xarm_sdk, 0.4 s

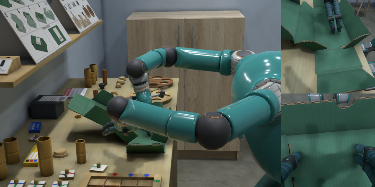R 466 -31 21, -25 3 -97, 0 100 3, 101, tips 0 -60 146, 12 58 147, -12 58 147. L 515 174 74, -10 -76 -64, -99 14 -1, 126, tips 0 102 126, 12 -102 129, -12 -101 130. Base. Camera 367 1558 635, 8 -95 -29, -100 -8 -3
right.set_servo_cartesian([466.3, -31.0, 20.5, 178.3, -14.3, -179.6])
right.set_gripper_position(681)
right.move_thumb(0.0, -60.2, 145.6)
right.move_index(11.5, 57.9, 146.5)
right.move_middle(-11.5, 58.2, 146.6)
left.set_servo_cartesian([514.6, 174.0, 73.6, -179.1, -50.2, -98.9])
left.set_gripper_position(850)
left.move_thumb(0.0, 102.0, 125.6)
left.move_index(11.5, -102.2, 128.6)
left.move_middle(-11.5, -100.5, 129.8)
base.move(0.0, 0.0, 0.0)

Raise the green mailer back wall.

right.set_servo_cartesian([466.9, -31.9, 8.4, 177.6, -14.8, -179.6])
right.set_gripper_position(582)
right.move_thumb(0.0, -47.4, 147.6)
right.move_index(11.5, 58.3, 146.5)
right.move_middle(-11.5, 47.7, 148.5)
left.set_servo_cartesian([521.6, 135.5, 27.8, -179.6, -49.7, -98.2])
left.move_thumb(0.0, 102.2, 126.0)
left.move_index(11.5, -101.9, 128.4)
left.move_middle(-11.5, -102.1, 128.3)
